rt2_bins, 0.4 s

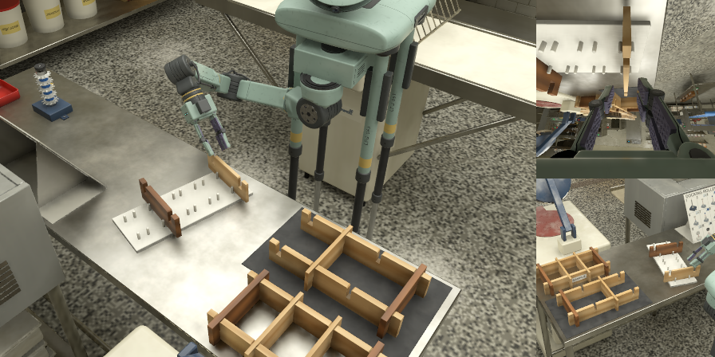R 549 -168 983, 25 66 -71, -93 36 0, 38. Base. Camera 1515 584 1921, -65 -39 -66, -52 85 1

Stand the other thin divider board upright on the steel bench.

0 137 153 92 128 128 128 205 128 128 128
